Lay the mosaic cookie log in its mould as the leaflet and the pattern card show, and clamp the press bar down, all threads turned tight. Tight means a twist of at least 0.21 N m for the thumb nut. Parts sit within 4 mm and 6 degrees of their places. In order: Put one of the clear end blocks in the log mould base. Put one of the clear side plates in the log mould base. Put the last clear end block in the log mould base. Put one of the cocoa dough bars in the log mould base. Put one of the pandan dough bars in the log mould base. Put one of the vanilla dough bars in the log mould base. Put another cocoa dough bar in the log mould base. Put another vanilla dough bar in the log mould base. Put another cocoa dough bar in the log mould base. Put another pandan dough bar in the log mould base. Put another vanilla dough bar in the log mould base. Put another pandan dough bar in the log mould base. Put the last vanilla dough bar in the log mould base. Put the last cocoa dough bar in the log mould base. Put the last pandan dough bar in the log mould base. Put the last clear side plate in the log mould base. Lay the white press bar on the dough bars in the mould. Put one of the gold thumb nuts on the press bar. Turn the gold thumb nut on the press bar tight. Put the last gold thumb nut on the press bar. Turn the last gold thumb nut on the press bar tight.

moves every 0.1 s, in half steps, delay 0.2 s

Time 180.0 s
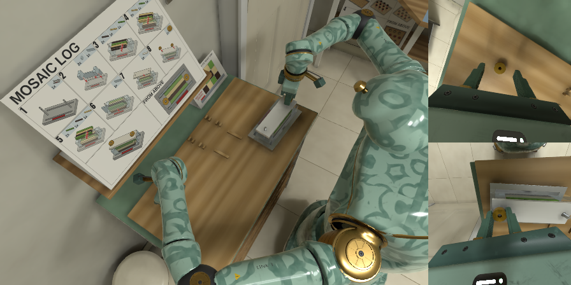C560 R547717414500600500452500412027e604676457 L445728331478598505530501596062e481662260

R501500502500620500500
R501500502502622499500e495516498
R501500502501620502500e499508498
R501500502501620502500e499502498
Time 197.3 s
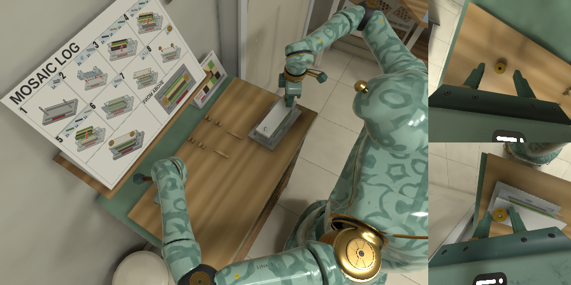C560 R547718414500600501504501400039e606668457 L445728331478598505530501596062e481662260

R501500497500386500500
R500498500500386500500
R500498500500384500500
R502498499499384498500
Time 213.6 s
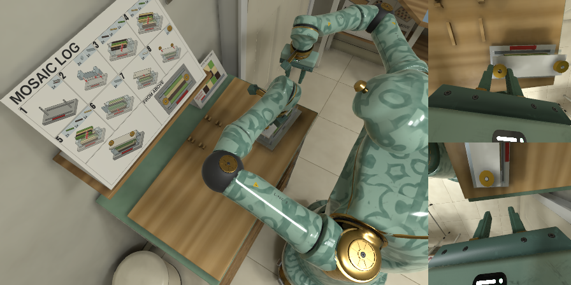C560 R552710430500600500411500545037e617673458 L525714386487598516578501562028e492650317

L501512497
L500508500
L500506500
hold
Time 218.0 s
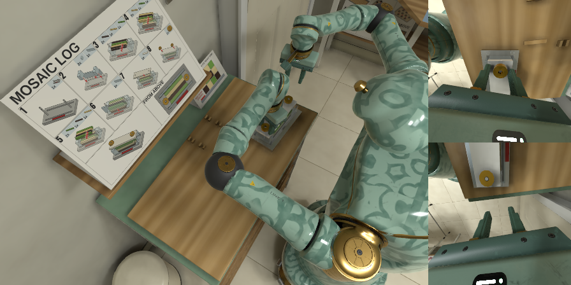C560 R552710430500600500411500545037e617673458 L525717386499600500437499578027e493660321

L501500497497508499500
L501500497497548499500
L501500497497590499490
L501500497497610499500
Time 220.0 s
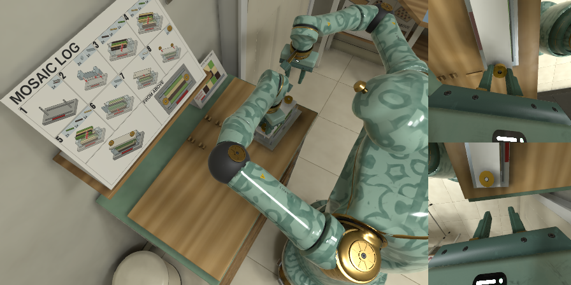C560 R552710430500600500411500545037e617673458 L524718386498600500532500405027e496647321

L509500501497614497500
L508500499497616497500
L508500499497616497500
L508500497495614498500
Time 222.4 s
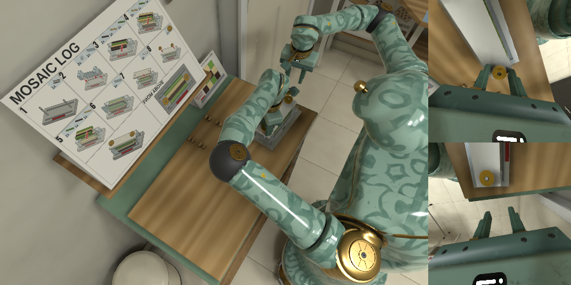C560 R552710430500600500411500545037e617673458 L525718386499600499535499406039e496648322

L500500500501386502500
L500498500501386502500
L502498499501386502500
L501500497503386501500
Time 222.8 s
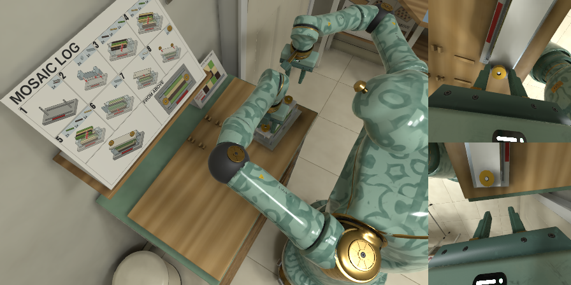C560 R552710430500600500411500545037e617673458 L525718386499600499593500464039e496649322

L501500497503384501500
L500500500501384502500
L500498500501386502500
L502498499501386502500
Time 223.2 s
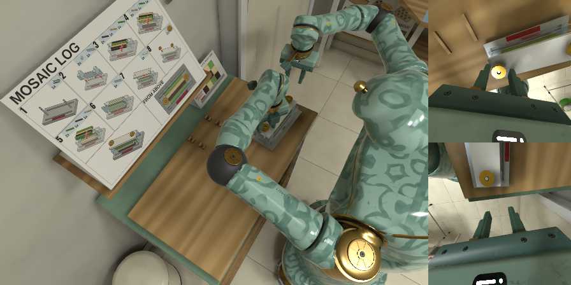C560 R552710430500600500411500545037e617673458 L525718386499600499589501547039e495652321

L501500497501386502500e494524500
L502500499501386502500
L500500500501386502500
L500498500503384501500
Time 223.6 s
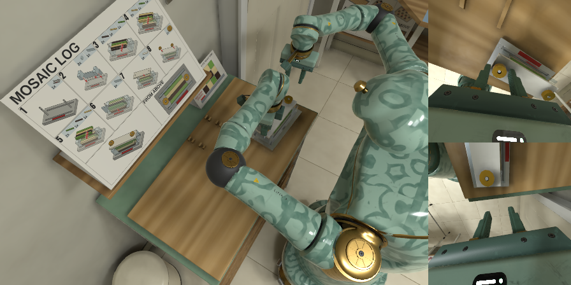C560 R552710430500600500411500545037e617673458 L526718386499600499525501597039e494655322

L502500499503384501500
L502498499501386502500
L500500500501386502500
L500500500500410500500
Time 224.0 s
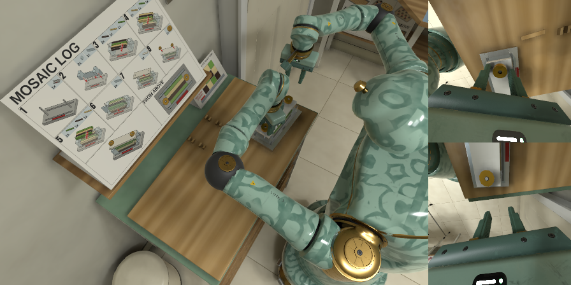C560 R552710430500600500411500545037e617673458 L526718386499600499443500582039e493659321

L501500497500456500500
hold
hold
hold
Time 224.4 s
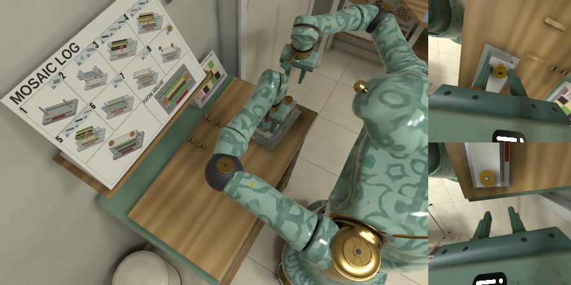C560 R552710430500600500411500545037e617673458 L525718386499600499410500544039e492662322

L500498500500500500480
hold
hold
hold
L504498499500526500500
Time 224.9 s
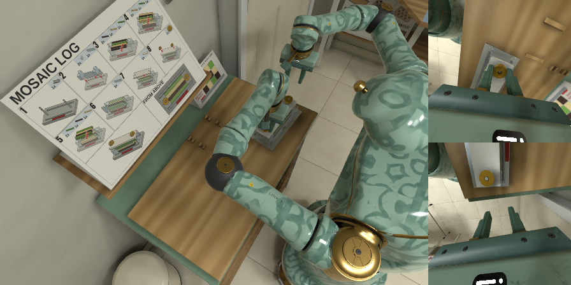C560 R552710430500600500411500545037e617673458 L525718386499600499410499544027e492662322

L504498499499570498500
L504498499499604498500
L502500499499614498500
L502500499497614499500
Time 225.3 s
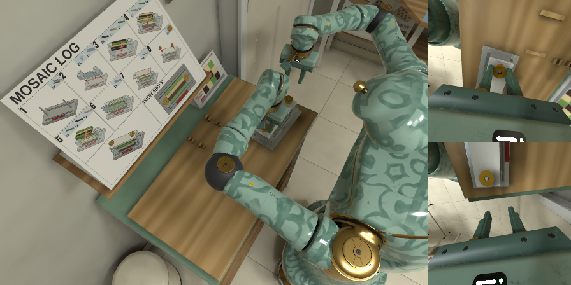C560 R552710430500600500411500545037e617673458 L525718386499600499422500563027e493661322

L502500499497614499500
L502500499497614499500
L502500499497616499500
L502498499497616499500
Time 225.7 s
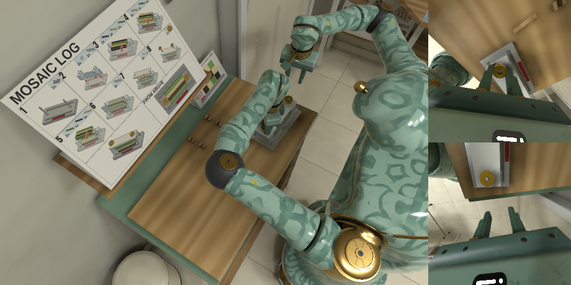C560 R552710430500600500411500545037e617673458 L525718386499600500495500600027e493657321

L503500501497614499500
L503500501497614499500
L503500501497616499500
L503500503499616498500
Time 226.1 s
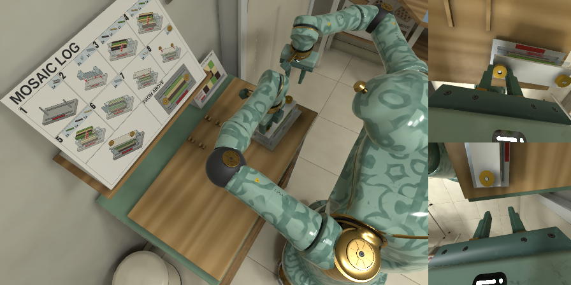C560 R552710430500600500411500545037e617673458 L525718386499600499572501570027e494653321

L503500503499616498500
L503500503499614498500
L505500502499614498500
L505500502499614498500
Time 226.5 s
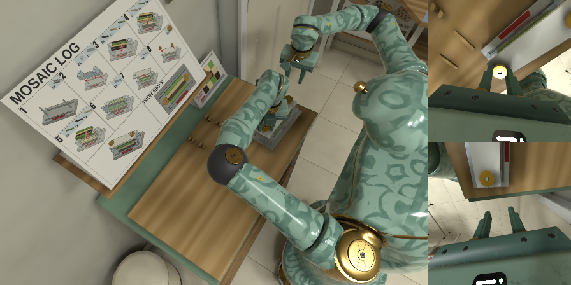C560 R552710430500600500411500545037e617673458 L525718386499600499598501482027e495649321

L505500502499616496500
L507500502497616497500
L507500502497616497500
L507500502499616496500
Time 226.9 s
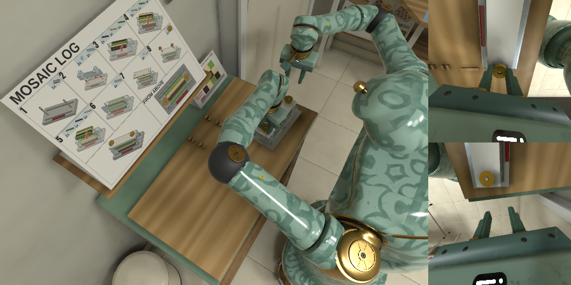C560 R552710430500600500411500545037e617673458 L525718386498600500552501414027e496647321

L506500500499616496500
L506500500497614497500
L506500500497614497500
L506500500497614497500
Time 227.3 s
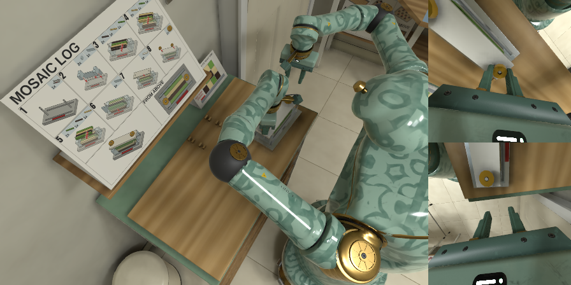C560 R552710430500600500411500545037e617673458 L525718386498600500470499405027e497646321

L506498500497614499500
L506498498497590499500
L506498498497546499500
hold
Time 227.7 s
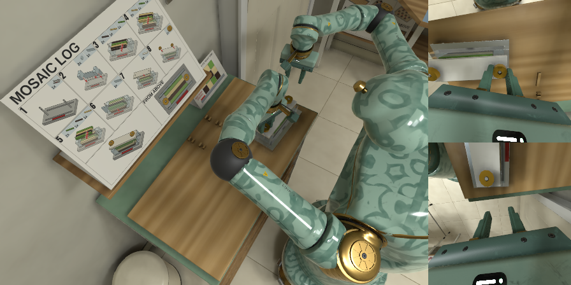C560 R552710430500600500411500545037e617673458 L525718386499600500414499449027e497645322

hold
L506498498500500500512
hold
hold
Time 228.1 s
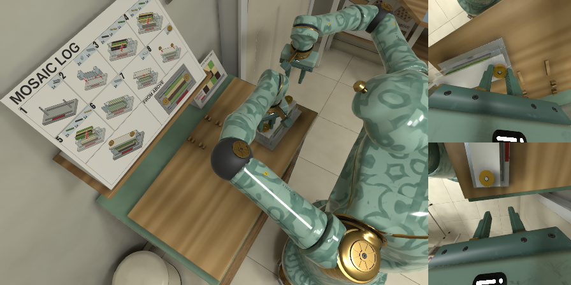C560 R552710430500600500411500545037e617673458 L525718386499600500405499468027e497645322

hold
L499500498499490498500
L499500498500452500500
L500500500501410502500
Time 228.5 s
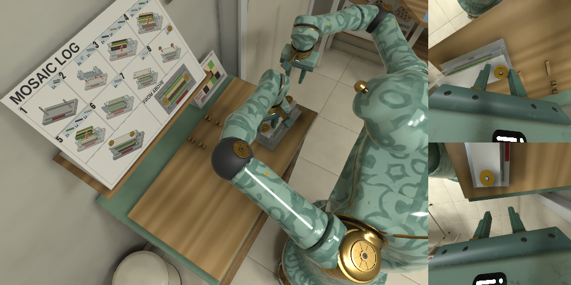C560 R552710430500600500411500545037e617673458 L526718386499600500405499468039e498645322

L502500499501390502500
L502498499501386502500
L500498500501384502500
L500498500503384501500
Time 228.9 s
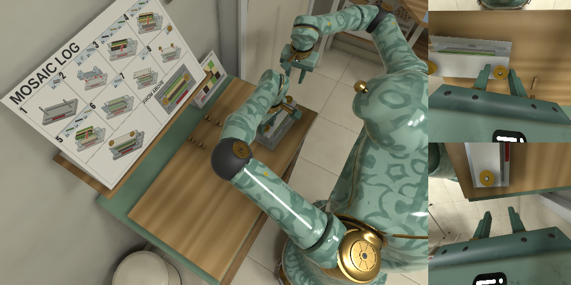C560 R552710430500600500411500545037e617673458 L526718386499600499436499424039e497646322

L502500499503386501500
L501500497503386501500e493514498
L501500497501386502500
L500498500501386502500
